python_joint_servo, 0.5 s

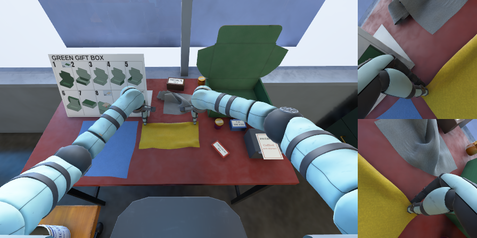R joints 62 20 -74 54 76 -70 71, 533 -78 821, -37 -1 -93, 93 0 -37, 0, tips 12 35 105, 14 47 106, 5 37 54. L joints 40 16 -27 61 51 -90 53, 532 164 821, -37 -1 -93, -93 0 37, 0, tips 12 -32 106, 14 -44 106, 6 -37 55. Torso joints 344. Base. Head 0 52. Camera 88 0 1465, 58 0 -81, 0 -100 0
right.servo_j([1.080, 0.351, -1.300, 0.944, 1.328, -1.228, 1.248])
right.gripper.move(0.000)
right.move_thumb(0.012, 0.035, 0.105)
right.move_index(0.014, 0.047, 0.106)
right.move_middle(0.005, 0.037, 0.054)
left.servo_j([0.701, 0.286, -0.467, 1.073, 0.897, -1.567, 0.920])
left.gripper.move(0.000)
left.move_thumb(0.012, -0.032, 0.106)
left.move_index(0.014, -0.044, 0.106)
left.move_middle(0.006, -0.037, 0.055)
torso.move(0.344)
base.move(0.000, 0.000, 0.000)
head.move(-0.002, 0.909)

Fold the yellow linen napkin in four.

right.gripper.move(0.013)
right.move_thumb(0.012, 0.021, 0.104)
right.move_index(0.013, 0.057, 0.106)
right.move_middle(0.005, 0.036, 0.061)
left.gripper.move(0.012)
left.move_thumb(0.013, -0.022, 0.105)
left.move_index(0.013, -0.057, 0.106)
left.move_middle(0.006, -0.037, 0.062)
